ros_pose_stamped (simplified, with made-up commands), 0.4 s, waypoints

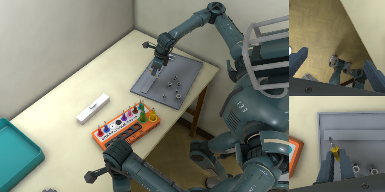R 458 -295 138, 23 -3 -97, -12 -99 0, 13. L 490 351 251, 0 0 -100, 26 -97 0, 110. Base. Camera 384 666 1060, 8 -65 -76, -99 -13 1
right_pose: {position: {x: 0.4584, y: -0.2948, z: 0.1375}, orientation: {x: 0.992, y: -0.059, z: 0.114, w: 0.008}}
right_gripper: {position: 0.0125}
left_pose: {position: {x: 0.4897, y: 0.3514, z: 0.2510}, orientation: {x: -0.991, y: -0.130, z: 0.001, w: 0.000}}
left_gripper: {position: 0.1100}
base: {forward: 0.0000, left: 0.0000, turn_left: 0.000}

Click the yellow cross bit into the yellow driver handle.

right_pose: {position: {x: 0.4427, y: -0.1618, z: 0.1729}, orientation: {x: 0.939, y: -0.076, z: 0.335, w: 0.029}}
right_gripper: {position: 0.0005}
left_pose: {position: {x: 0.4897, y: 0.3514, z: 0.2511}, orientation: {x: -0.991, y: -0.130, z: 0.001, w: 0.000}}
